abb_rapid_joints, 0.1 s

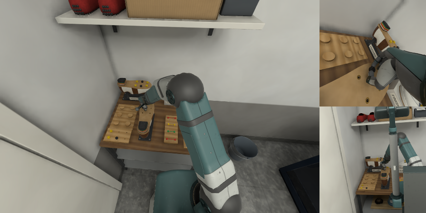R joints -33 40 101 2 0, 565 346 126, 0 0 -100, 84 54 1, 6, tips 16 32 108, 19 61 109, 7 44 70. Torso joints 652. Base. Head 5 50. Camera 17 179 813, 64 6 -77, 9 -100 0
MoveAbsJ [-33.0,39.7,101.4,1.5,0.1], vmax, fine, tool0;
g_MoveTo 5.6;
Set_thumb [16.3,32.0,107.9];
Set_index [18.9,60.9,109.2];
Set_middle [6.5,44.3,70.2];
Set_torso [651.7];
Set_base [0.0,0.0,0.0];
Set_head [5.0,50.1];

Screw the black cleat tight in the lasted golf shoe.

MoveAbsJ [-32.9,39.8,101.2,1.8,0.0], vmax, fine, tool0;
g_MoveTo 0.0;
Set_thumb [21.1,42.4,101.9];
Set_index [19.8,50.1,103.7];
Set_middle [6.6,44.3,69.5];
Set_head [5.1,50.1];
